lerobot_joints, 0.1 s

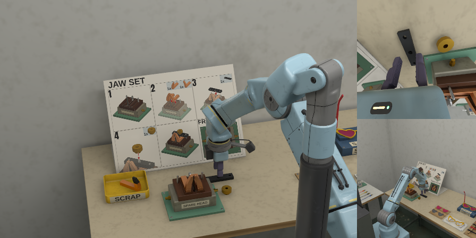R joints -10 46 10 84 -26 59 -83, 628 164 859, 0 0 -100, -100 0 0, 32. Torso joints 464. Base. Camera -778 531 1877, 85 -15 -50, -20 -98 -4
{"j1.pos": -9.9, "j2.pos": 46.5, "j3.pos": 10.4, "j4.pos": 83.9, "j5.pos": -25.6, "j6.pos": 59.3, "j7.pos": -82.6, "grip.pos": 44, "t1.pos": 464.5, "forward.pos": 0.0, "left.pos": 0.0, "turn_left.pos": 0.0}

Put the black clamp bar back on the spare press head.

{"j1.pos": -10.0, "j2.pos": 47.8, "j3.pos": 10.3, "j4.pos": 84.3, "j5.pos": -25.4, "j6.pos": 57.2, "j7.pos": -81.7, "grip.pos": 44, "t1.pos": 464.5, "forward.pos": 0.0, "left.pos": -0.1, "turn_left.pos": 0.0}
